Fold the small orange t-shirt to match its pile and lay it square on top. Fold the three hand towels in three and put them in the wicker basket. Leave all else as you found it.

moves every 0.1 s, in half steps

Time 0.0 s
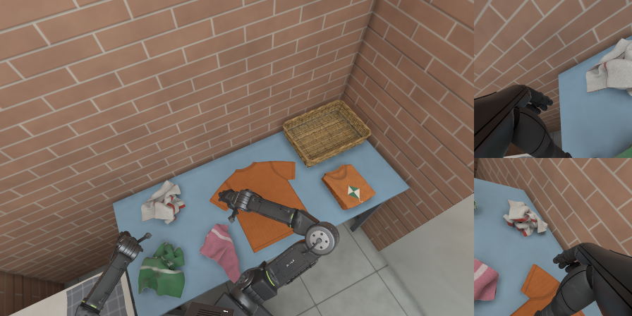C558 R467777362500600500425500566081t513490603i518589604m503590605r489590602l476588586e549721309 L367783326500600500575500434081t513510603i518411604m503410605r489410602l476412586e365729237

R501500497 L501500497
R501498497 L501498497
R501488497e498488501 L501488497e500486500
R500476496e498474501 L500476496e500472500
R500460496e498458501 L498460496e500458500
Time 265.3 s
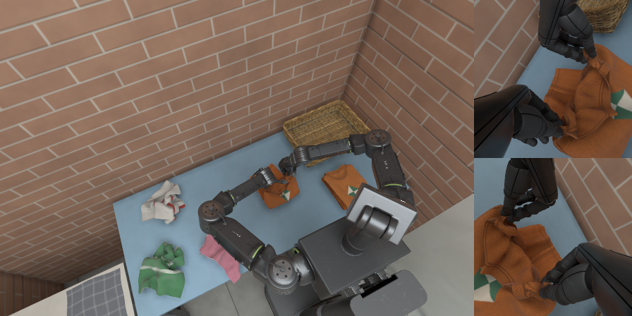C558 R537800411519597487421524557000t514530606i519544606m503541606r490538602l477540591e620731401 L511800394501597476505476403000t511464605i518455606m504455606r489462602l477461592e457733332

hold
hold
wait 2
R495510504499498498500 L494510507
R487518515496498497500 L490520516496500500500
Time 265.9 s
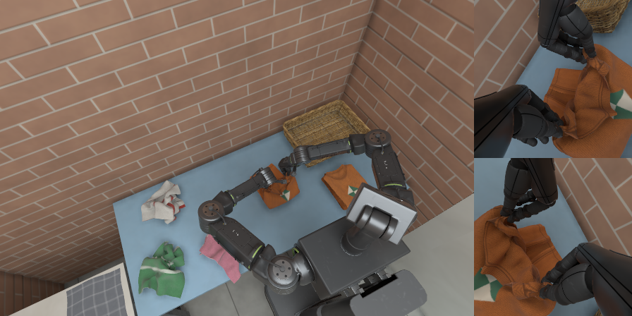C558 R536800411520597486421524556000t514530606i519544606m503541606r490538602l477540591e619731401 L511800394501597476505476403000t511464605i518455606m504455606r489462602l477461592e458733332

R478532528495498494500 L480534529493498499500
R472542540494500492500 L474544539490498498500
R468550544494500492500 L471550542490496498500
R468552544494500492500 L471552542491496500500
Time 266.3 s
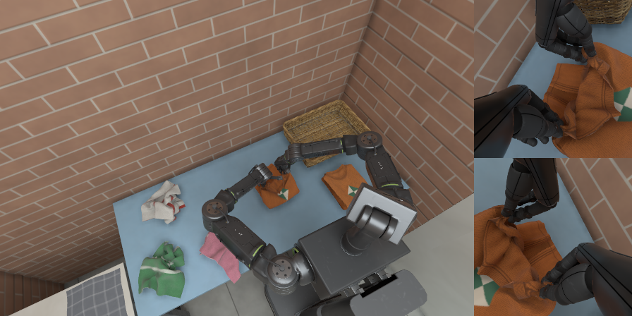C558 R532806417524595482422530555000t514530606i519544606m503541606r490538602l477540591e611735401 L507807400502595470506470405000t511464605i518455606m504455606r489462602l477461592e461736335

R469556543497500493500 L471554542491496500500
R471556542497500493500 L472554540491496500500e537522527
R474554539497500495500 L475552536493496499500
R477550535497500495500 L478550533496494500500
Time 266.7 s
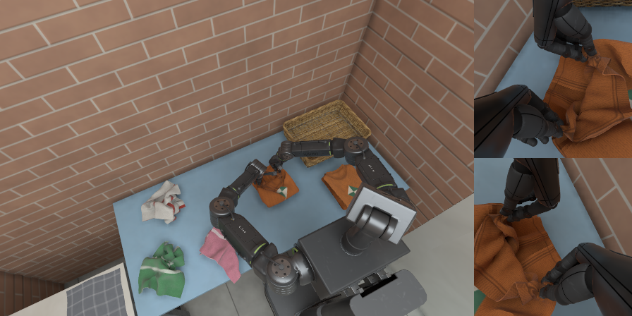C558 R527816424529593479423536553000t514530606i519544606m503541606r490538602l477540591e600741399 L503815407504593464508464407000t511464605i518455606m504455606r489462602l477461592e467741339

R480540527 L483542526496496502500
R484532518501500497500 L488532517498496501500
R492518511 L493518508
R497510504
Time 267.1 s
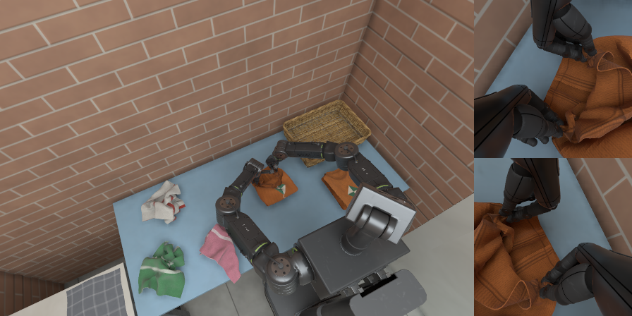C558 R524821428531593478424538553000t514530606i519544606m503541606r490538602l477540591e593745397 L500821411505593463510462408000t511464605i518455606m504455606r489462602l477461592e471744341

R500504500500500500500
hold
hold
R501500497
hold
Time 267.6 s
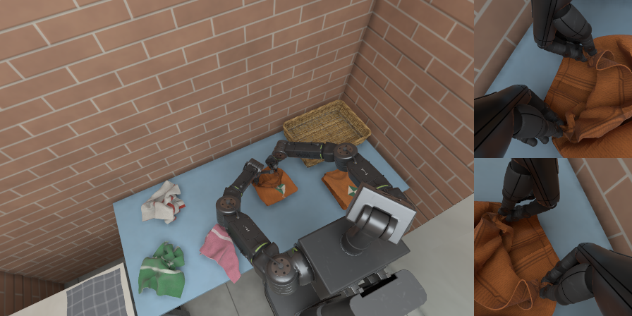C558 R524822429531593478424538553000t514530606i519544606m503541606r490538602l477540591e592745396 L500822411504593463510463408000t511464605i518455606m504455606r489462602l477461592e471745341

hold
Rt501526489r500501500 Lt504475489i498517492m500508496
Rt500519493i497491496m501499498r499505501l498504501 Lt503483493i499511495m500503497r500495501l499496500
Rt499504497i499503499m501508499r499509501l498511501 Lt502501499i500496500m500495499r500491501l498488501
Rt499493499i499510500m501513500r499516500l499516501 Lt502513499i499489499m500490499r499482501l499481501
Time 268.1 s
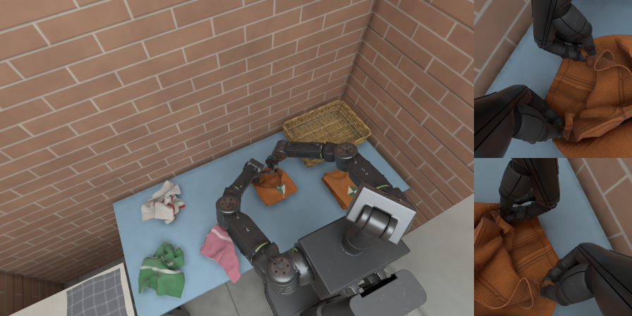C558 R524822429531593478424538553002t513532605i518547606m503546605r489544603l476547592e592745396 L500822411504593463510463408000t511464605i518454606m503452605r489456603l476454593e471744341

Rt499490499i500512499m500513500r500512500 Lt502515499i499486500m500490500r500488500l500487500
Rt499488500i499512499m500510500r501507499l501507499 Lt501515499i499489499r501493499l501493499
Rt500494500i499506499m500505500r501505500l501504499 Lt500507500i500496500r501496499l501497499
Rt500499500i500501500m500501500 Lt500502501
